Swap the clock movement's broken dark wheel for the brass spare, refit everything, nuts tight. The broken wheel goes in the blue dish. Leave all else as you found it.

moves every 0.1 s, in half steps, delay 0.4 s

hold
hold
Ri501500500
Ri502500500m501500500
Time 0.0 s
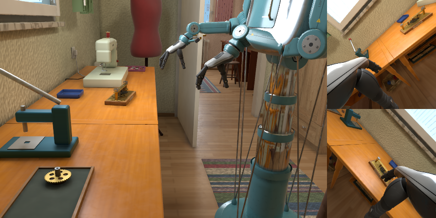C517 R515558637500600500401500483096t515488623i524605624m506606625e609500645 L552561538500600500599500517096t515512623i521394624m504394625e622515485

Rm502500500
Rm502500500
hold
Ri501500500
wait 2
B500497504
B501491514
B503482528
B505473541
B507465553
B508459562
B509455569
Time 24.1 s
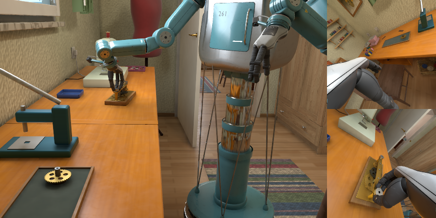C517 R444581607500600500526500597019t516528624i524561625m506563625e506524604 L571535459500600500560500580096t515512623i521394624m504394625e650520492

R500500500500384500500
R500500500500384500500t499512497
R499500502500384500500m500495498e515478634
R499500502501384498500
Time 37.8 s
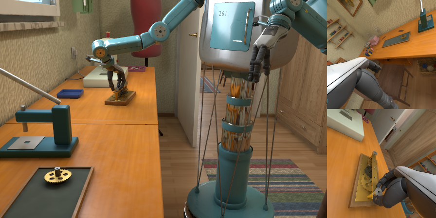C517 R444581606500600500564500577020t515529624i524564625m507564625e496515601 L571535459500600500560500580096t515512623i521394624m504394625e650520492

R499500502500406500500t502512497
R502500501500386500500
R500500500500384500500
R499500502502384501500
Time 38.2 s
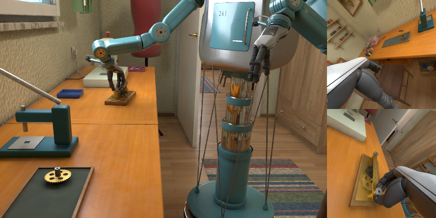C517 R444581606500600500551500586018t515530624i523563625m506563625e499518602 L571535459500600500560500580096t515512623i521394624m504394625e650520492

R499500502502384501500e565540610
R499500502500382500500
R497500501498382499500t499512496m500496498e536504634
R497500501498382499500
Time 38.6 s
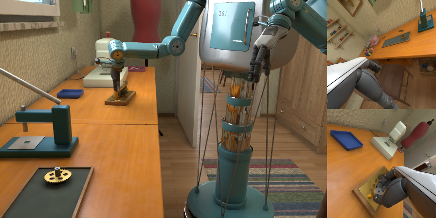C517 R444581606500600500473500596018t516530624i523563625m506563625e517532613 L571535459500600500560500580096t515512623i521394624m504394625e650520492

R497500501500384500500
R497500501500384500500e484446635
R497500501498384499500
R500500500496384498500
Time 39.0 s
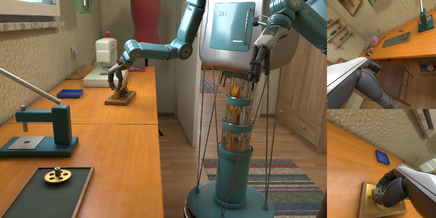C517 R444581606500600501410500544018t516530624i523563625m506562625e525533640 L571535459500600500560500580096t515512623i521394624m504394625e650520492

R500500500496392498500
R498498499498410499500
R498498499498426499500
R497498501499434497500
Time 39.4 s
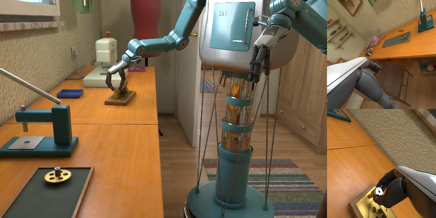C517 R444581606500600501407500463018t515530624i523563625m506563625e518520665 L571535459500600500560500580096t515512623i521394624m504394625e650520492

R497498503499438497500
R497500503500436500500
R498500499500432500500
R498500499500426500500t498511498i499494498
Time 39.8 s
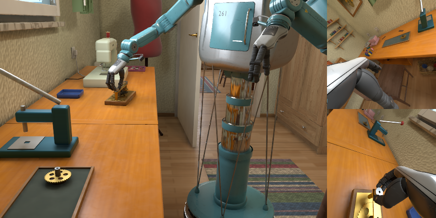C517 R444581606500600501443501418018t515530624i523563625m506563625e502501672 L571535459500600500560500580096t515512623i521394624m504394625e650520492

R498500499499410497500
R498500499501394498500
R499500497501384498500
R501500498501392498500t499508498i499495499m500496499
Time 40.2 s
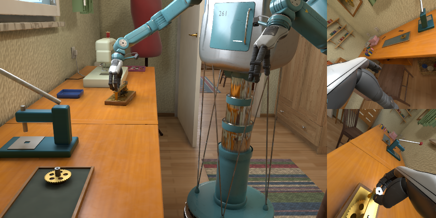C517 R444581607499600501487501401018t516530624i524563625m506563625e497502666 L571535459500600500560500580096t515512623i521394624m504394625e650520492

R501498498501432498500t500502500i500499500m500499500
R501498498501472498500t500499500i500501500m500501500
R501500498501492498500t500498500i500501500m500501500
R503500499501508498500t499498500i500502500m500502500
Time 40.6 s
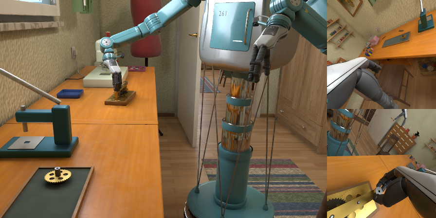C517 R444581607499600500559501419018t516531624i524564625m506563625e487505646 L571535459500600500560500580096t515512623i521394624m504394625e650520492

R503502499502550501500t499498500i500502500m500503500
R502502501502590501500t499495500i500505500m500505500
R501498503500612500500t499495500
R499498502497614501500m500503500e552478604
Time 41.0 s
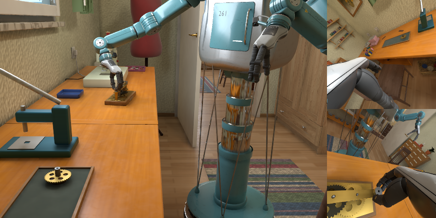C517 R444581606500600500567500426022t516528625i524566626m506565625e485505642 L571535459500600500560500580096t515512623i521394624m504394625e650520492

R500498500497598501500
R501498498497580501500
R501498498497572501500e515476540
R501500498497568501500
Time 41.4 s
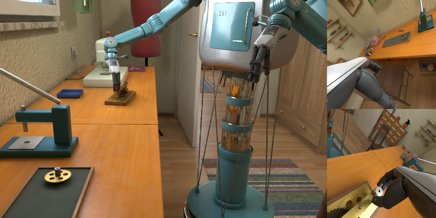C517 R444581607500600502503502400032t515523625i524570626m506570625e496504663 L571535459500600500560500580096t515512623i521394624m504394625e650520492

R502500496497564501500e523506517
R502498496498560499500
R501500498498564499500
R500500500499580502500
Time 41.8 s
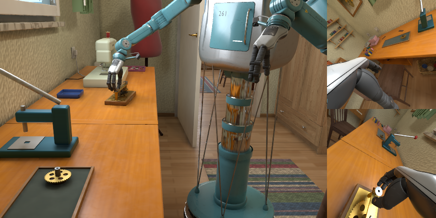C517 R444581607500600501451501413033t515523625i524571626m506570625e499499672 L571535459500600500560500580096t515512623i521394624m504394625e650520492

R499500502501600503500
R497500503502614501500
R497500503502618501500
R500500500502618501500
